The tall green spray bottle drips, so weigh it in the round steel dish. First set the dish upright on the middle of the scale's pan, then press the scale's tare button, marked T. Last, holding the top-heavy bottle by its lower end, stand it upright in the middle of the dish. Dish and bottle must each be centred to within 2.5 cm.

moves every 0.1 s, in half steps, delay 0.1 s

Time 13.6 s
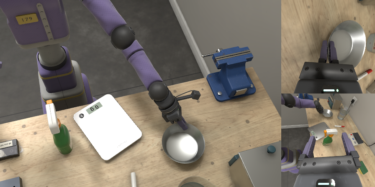C559 R411670364595532492504466406068e346700395 L549750364558574466492463407006e490700426

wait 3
L497494505
L497474505
L492450505498502499500
L466442504498510499500
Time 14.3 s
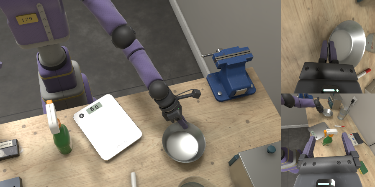C559 R411670364595532492504466406068e346700395 L549746364558574466492464407005e491701427

L438444508500522500500
L415462510500530500500
L404484509500534500500
L398496510499536502500e488528545
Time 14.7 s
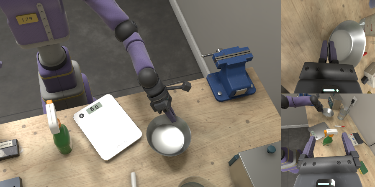C559 R411670364595532492504466406068e346700395 L534737366551574456475464410005e493707439

L399498513499536502500
L399498516500536500500
L400500519500536500500
L402502520499536502500
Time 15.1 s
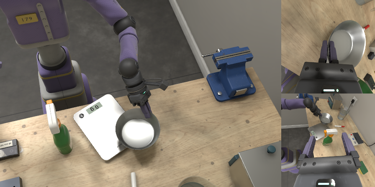C559 R411670364595532492504466406068e346700395 L512737369538574444452464420005e491712449

L408504521499534502500
L430516517499526502500
L457524511499516502500e485512512
L480518506500508500500
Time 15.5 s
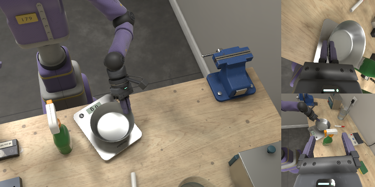C559 R410670364595531492504466406068e346700395 L495739372524574437436463432005e490713457

hold
hold
L499498502499500502500
hold
hold
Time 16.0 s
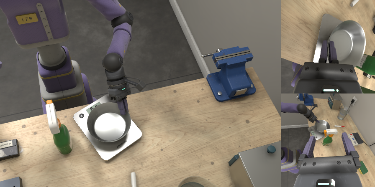C559 R411670364595532492504466406068e346700395 L494741372523574437435464434005e488714458

L499508502
L500520500
L500520500
L499514502500500500527
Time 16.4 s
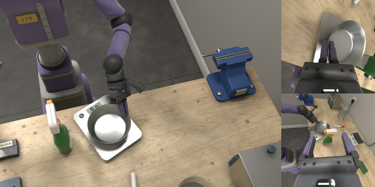C559 R410670364595532492504466406068e346700395 L494744372523574437435463434005e488715458

L499508502
hold
hold
hold
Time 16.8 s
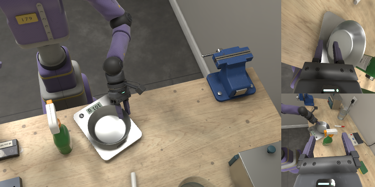C559 R410670364595532492504466406068e346700395 L494746372523574437435463434032e487715458

hold
hold
hold
hold
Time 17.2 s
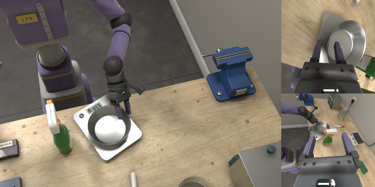C559 R410670364595532492504466406068e346700395 L494746372523574437435463434032e487715458

hold
L500498504
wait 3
L495480516
L486462529500502500468
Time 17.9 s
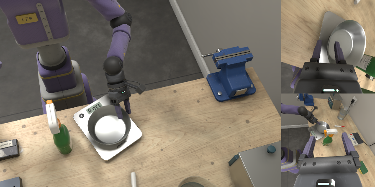C559 R410670364595532492504466406068e346700395 L494746372523574437435463434032e487715458

L465458532502508494500
L442464524505514489500
L422484507509520487500
L413502491511526483500e469522459
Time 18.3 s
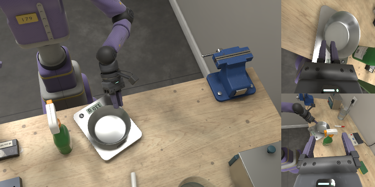C559 R411670365595532492504466406068e346700395 L486738378522574437430467437004e489714461

L410510485512528482500e461522453
L408512484511528483500e460518451
L409516486511528483500e460516451
L417520489510526485500e461514458
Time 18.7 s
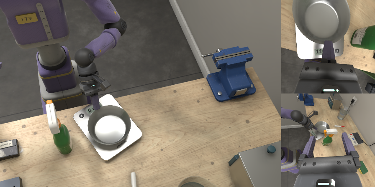C559 R410670364595532492504466406068e346700395 L467739375520577439415483450000e481718452

L445532493507518490500
L473540497503510495500
L492528502
hold
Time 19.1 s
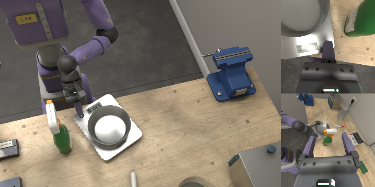C559 R410670364595531492504466406068e346700395 L454746372519578441408493462000e475721447

hold
hold
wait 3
L503498502
hold
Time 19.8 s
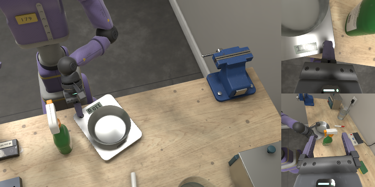C559 R410670364595531492504466406068e346700395 L454748372518579441408493462000e475721447

hold
hold
L501502503
L501506503
L501508503
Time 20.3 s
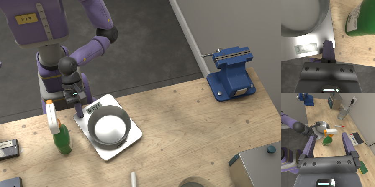C559 R410670364595531492504466406068e346700395 L454748372518579441408493462000e475721447

L502508504
L502508504
L501506503
L501506503
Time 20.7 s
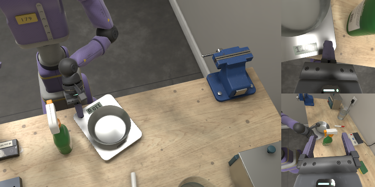C559 R410670364595531492504466406068e346700395 L454750372518579441408493462000e475721448

L501508503
L501508503
L501498503
hold
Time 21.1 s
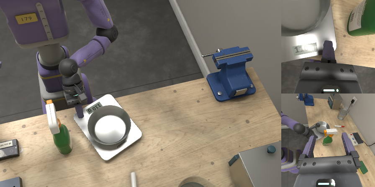C559 R410670364595531492504466406068e346700395 L454750372518578440408493462000e475721448

hold
hold
hold
hold
L501484503
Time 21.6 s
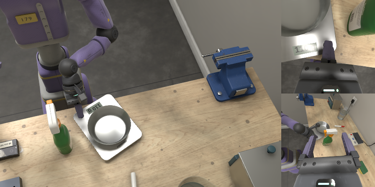C559 R410670364595531492504466406068e346700395 L454750372518578441408493462000e475721448

L501472503
L502478501
hold
hold
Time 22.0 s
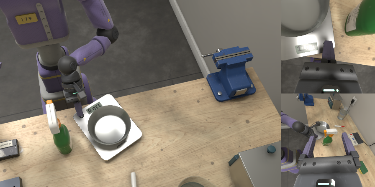C559 R410670364595531492504466406068e346700395 L454746372518579441408493462000e475720447

hold
L487492499493502493540
L473484494484502487540
L465482492478502483540
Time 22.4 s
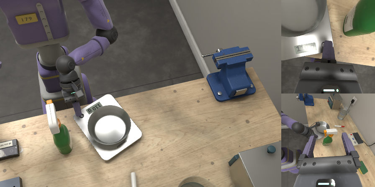C559 R410670364595531492504466406068e346700395 L452745372521576438407495463000e474721447

L462482489473502483540
L463484488472504484540
L464488489469504485536
L466490490468502487500
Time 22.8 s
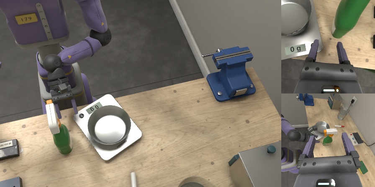C559 R410670364595531492504466406068e346700395 L444742369528559424406500465054e469722446

L468490491470502488500
L474492493475502491500
L481494497480502494500
L488496500488500497500
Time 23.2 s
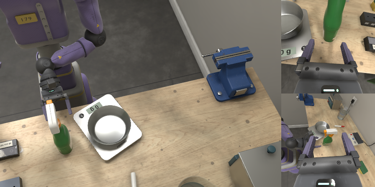C559 R410670364595531492504466406068e346700395 L437740366531539413406500467068e464724446

hold
hold
hold
L508496484496502500500
L516496465489504498500
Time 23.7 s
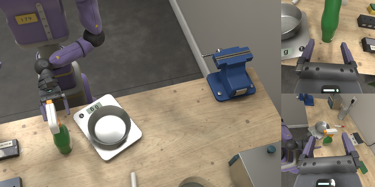C559 R410670364595531492504466406068e346700395 L436740366532536412406500466068e462724446

L521498449486504496500
L521498445487504494500
L517500451492504497500
L513500465
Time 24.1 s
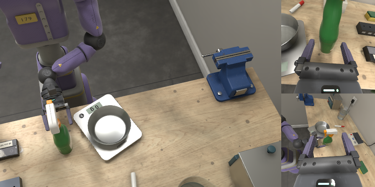C559 R410670364595531492504466406068e346700395 L440740355530527408405500469068e464722440

L510500473
L509500479500502500500
L507500490
hold
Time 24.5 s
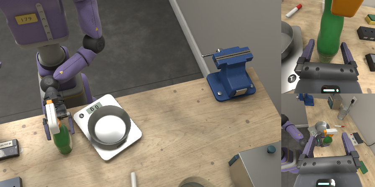C559 R410670364595531492504466406068e346700395 L442740348529526408404500470068e463720435

hold
L500498504500500500495
hold
hold
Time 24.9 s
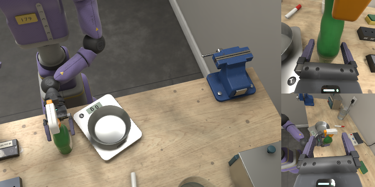C559 R410670364595531492504466406068e346700395 L442740348528526408404500471064e464720435

L503500502500500500495
hold
L501498503499500502495
hold
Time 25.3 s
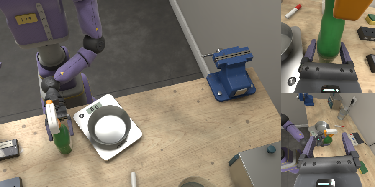C559 R410670364595531492504466406068e346700395 L442740348528526408404500471053e464720435

L501498503500500500495
hold
L501498503500500500495
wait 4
L501486503
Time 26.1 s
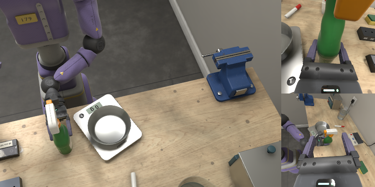C559 R410670364595531492504466406068e346700395 L442740348528526408404500471050e463720435

L501470503
L502452504498500499500
L504438505
L513430506497496501500
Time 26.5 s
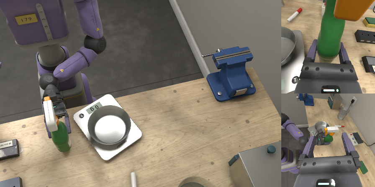C559 R410670364595531492504466406068e346700395 L442733348528527408404500471050e465720435

L523428508497492501500
L545446515498484499500
L569468523498476499500
L581486526498472499500
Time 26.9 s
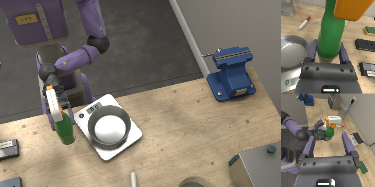C559 R410670364595531492504466406068e346700395 L449721350536526411407500463050e468719434

L584494528498472499500
L584496528498472499500
L583498530498472499500
L577498528498472499500
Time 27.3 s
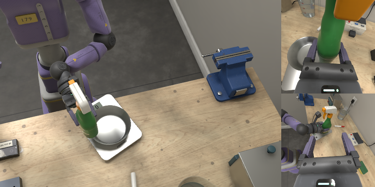C559 R410670364595531492504466406068e346700395 L467720356554526420417500444050e473719438

L567498525498476499500
L554496520500480500500
L540496516500484500500
L522496510
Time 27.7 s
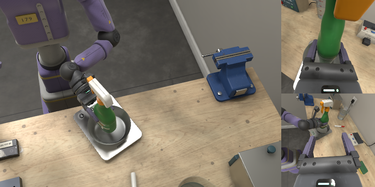C559 R410670364595531492504466406068e346700395 L480720360566526430427500431050e477718441

L508498505
hold
hold
L501516503498500499500
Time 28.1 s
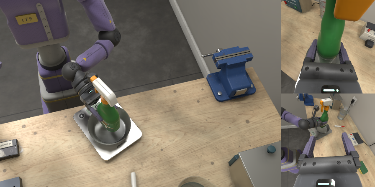C559 R410670364595531492504466406068e346700395 L482720361568526431429500430050e477718441

L501536503
L500546504
L500546504
L500534504
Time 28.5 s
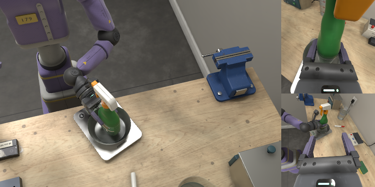C559 R410670364595532492504466406068e346700395 L482729361568526431429500430050e476719443

L500520504
L499514502
L499514502500500500518
hold
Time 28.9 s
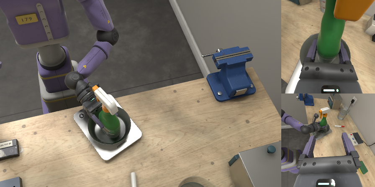C559 R410670364595531492504466406068e346700395 L482734360568526431429500430050e475720444

hold
hold
hold
hold
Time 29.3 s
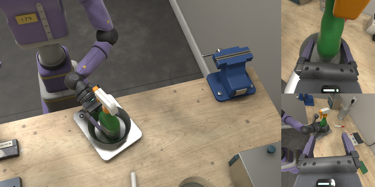C559 R410670364595531492504466406068e346700395 L482735361568526431429500430068e475720444

L489494517
L475490531
L459486545
L450482556502500501500
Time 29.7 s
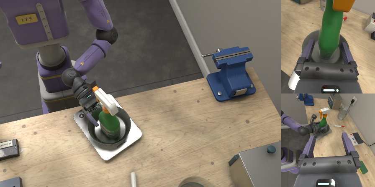C559 R410670364595531492504466406068e346700395 L478734365568526431429500430068e474721446

L446486565506502506500
L449490567511502509500
L458494558511504509500
L468498546509504508500
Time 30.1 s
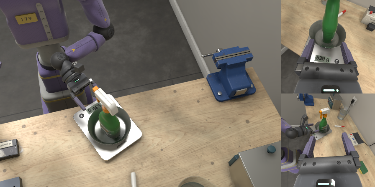C559 R410670364595531492504466406068e346700395 L466731378565533431427500431068e471723453

L484498525506500506500
L496498509
L501500503500500500500
hold
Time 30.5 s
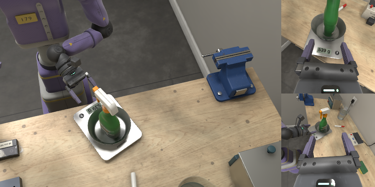C559 R410670364595531492504466406068e346700395 L463731383563537432427500432068e469724456

hold
hold
hold
hold
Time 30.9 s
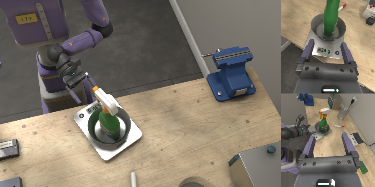C559 R410670364595531492504466406068e346700395 L463731383563537432427500432068e469724457

hold
hold
hold
hold
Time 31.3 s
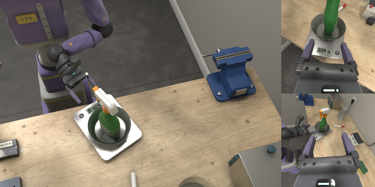C559 R410670364595531492504466406068e346700395 L463731383563537432427500432068e469724457

done
